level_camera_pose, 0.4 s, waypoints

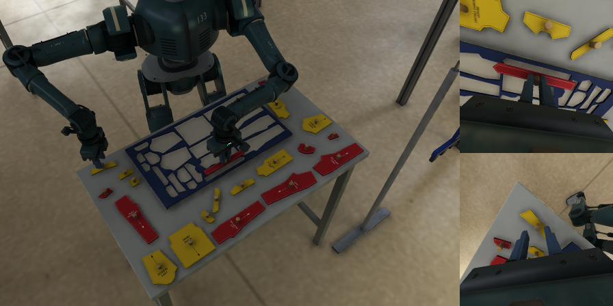R -445 1146 829, 0 100 0, 5 0 100, 32. L -13 1133 830, 1 100 1, -79 1 -61, 12. Base. Camera 1998, 0 80 60, 100 0 0
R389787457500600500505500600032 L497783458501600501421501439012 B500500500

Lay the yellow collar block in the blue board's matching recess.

R389789457500600500505500600032 L497785456500600500421500439000
